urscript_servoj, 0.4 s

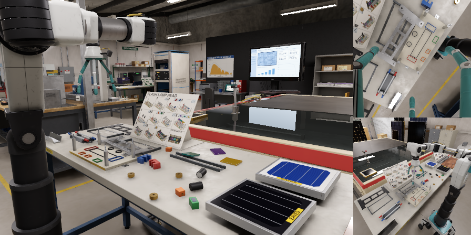R joints 93 -15 -79 80 -89 101 86, 324 269 299, 0 0 -100, -99 -16 0, 175, tips 0 -96 200, 83 48 200, -83 48 200. Torso joints 488. Base. Camera -57 -871 374, 59 79 -18, 80 -60 -2
servoj([1.6301, -0.2548, -1.3767, 1.3960, -1.5523, 1.7625, 1.4984])
rq_move(0)
set_thumb([0.000, -0.096, 0.200])
set_index([0.083, 0.048, 0.200])
set_middle([-0.083, 0.048, 0.200])
set_torso([0.488])
set_base([0.000, 0.000, 0.0000])

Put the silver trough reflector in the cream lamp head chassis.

servoj([1.6626, -0.2479, -1.4109, 1.3993, -1.5143, 1.7262, 1.4991])
set_torso([0.469])
